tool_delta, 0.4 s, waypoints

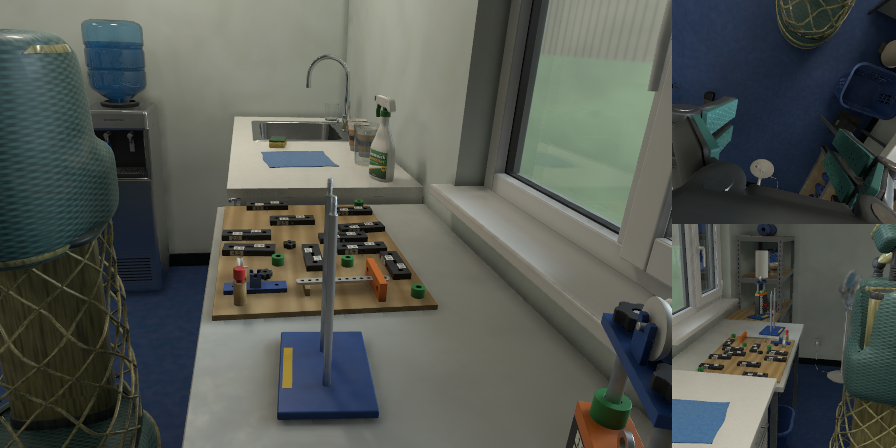R -664 227 516, 0 100 0, 98 0 21, 112. Base. Camera 494, 1 35 94, 100 -4 0

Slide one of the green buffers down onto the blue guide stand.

R499500500 B437500499
